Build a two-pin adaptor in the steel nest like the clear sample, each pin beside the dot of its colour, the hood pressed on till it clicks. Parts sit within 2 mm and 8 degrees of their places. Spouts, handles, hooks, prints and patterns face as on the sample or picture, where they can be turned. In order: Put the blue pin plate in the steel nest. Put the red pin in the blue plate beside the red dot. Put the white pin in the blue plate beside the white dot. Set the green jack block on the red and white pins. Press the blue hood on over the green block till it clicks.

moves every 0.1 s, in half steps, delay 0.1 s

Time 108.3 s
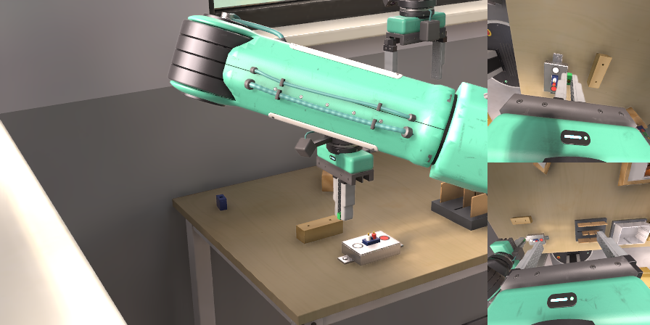C520 R578584576500600500585500553110e669543590 L540634531499600501456499590009e489545460

L539512490
L523518493
L511520497
L506516498
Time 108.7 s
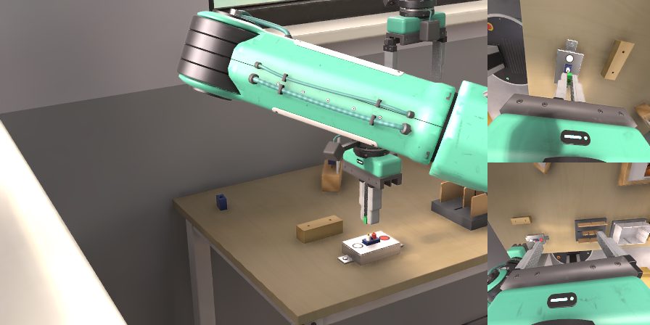C520 R578584576500600500585500553110e669543590 L550636529500600500456499590009e491545466

L502510499e502502508
hold
hold
hold
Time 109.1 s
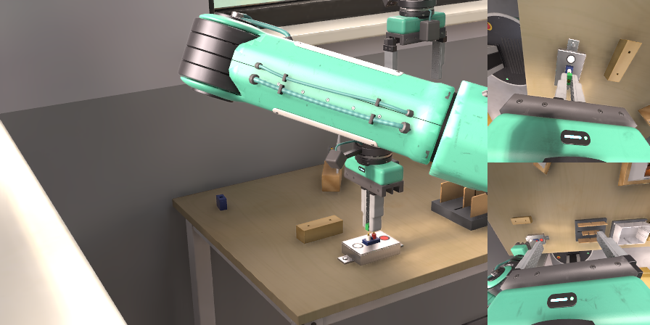C520 R578584576500600500585500553110e669543590 L550639529500600500456499590009e491546467

hold
hold
L499498498
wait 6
L502502499
L502504499
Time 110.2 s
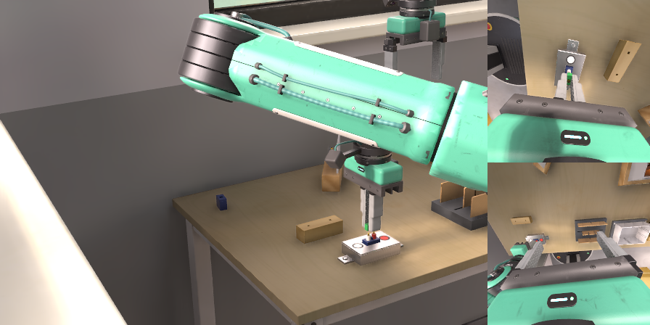C520 R578584576500600500585500553110e669543590 L550639529500600500456500590009e491546467

L501506498
L501508498
L502510499
L502510499
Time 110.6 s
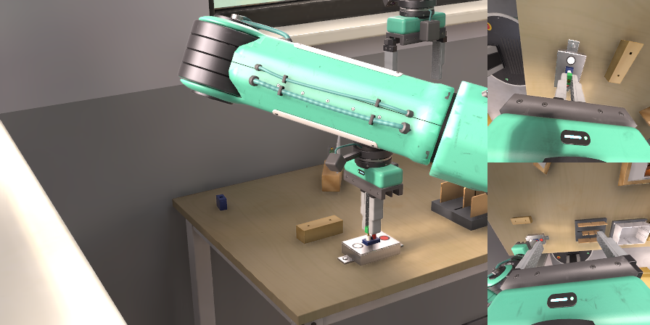C520 R578584576500600500585500553110e669543590 L550641529500600500456500590009e491547467

L501510498
L501512498
L499514498
L499518498
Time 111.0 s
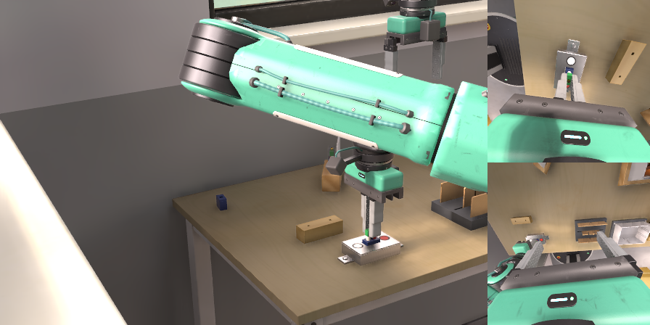C520 R578584576500600500585500553110e669543590 L550642529499600501456499590009e491548468

L499518498498498499500
L499516498
L499508498
L501500498500500500500
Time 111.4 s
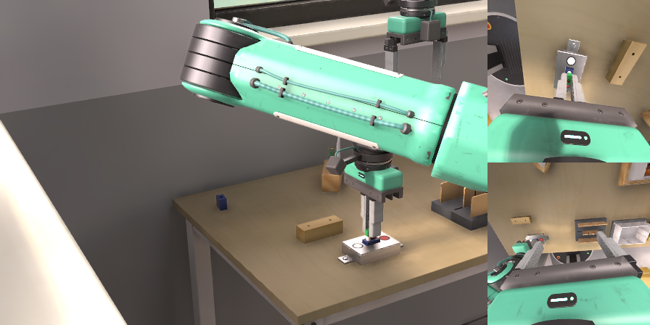C520 R579584576500600500585500553110e669543590 L550642529500600500456500590009e491548468

L501498498
hold
hold
hold
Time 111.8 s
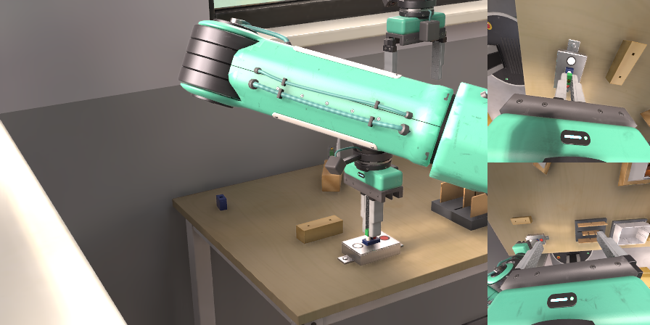C520 R578585576500600500585500553110e669543590 L550642529500600500456500590009e491548468

L500498500500500500513
hold
hold
L501498498
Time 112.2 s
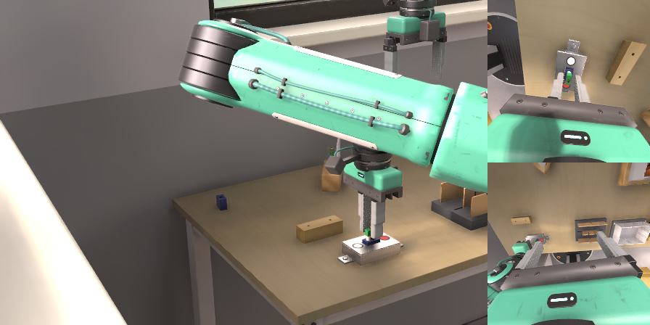C520 R578584576500600500585500553110e669543590 L550642529500600500456500590022e491548468

hold
hold
L502482499
L499464502e502478493
L482456516501502502500
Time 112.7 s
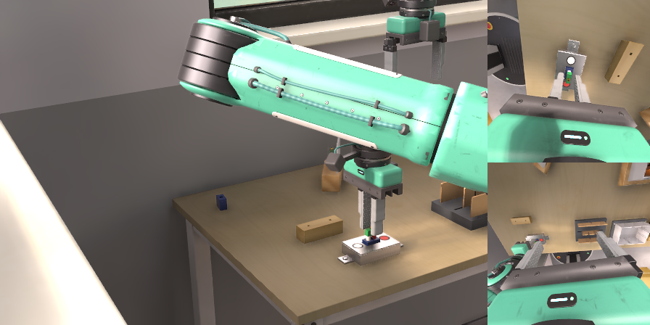C520 R578584576500600500585500553110e669543590 L550639529500600500456500590022e491547467

L460460533499504504504
L438482550497504505500
L425500564497504505503e502512514
L420508568497504505500e508514525
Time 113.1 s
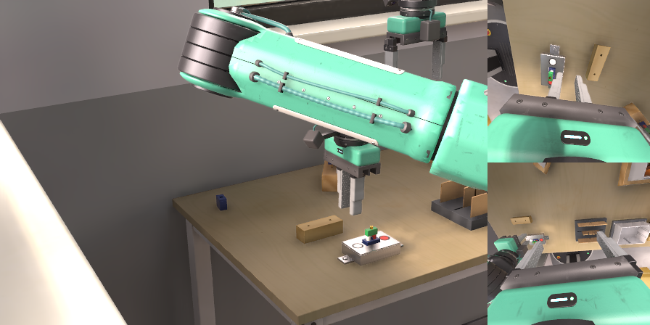C520 R578584576500600500585500553110e669543590 L539633538497600499458500591029e491544466

L420508566500504506500e508516527
L420508566500506506500e509518531
L420508566498506507505e514520538
L418508569498504507500e517524543
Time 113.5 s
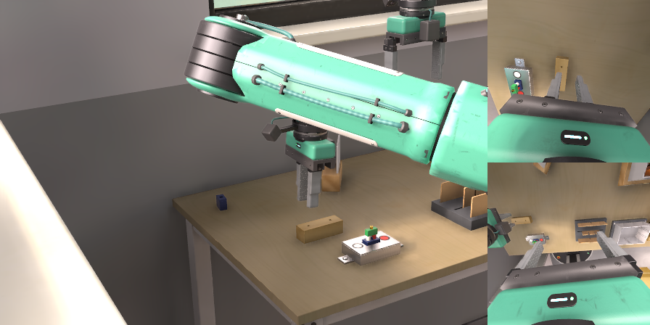C520 R578584576500600500585500553110e669543590 L521635553494600497461500592034e493547471

L418508569500504506503e521524548
L420508568500506506500
L418508569500506506503
L418508569498506507500
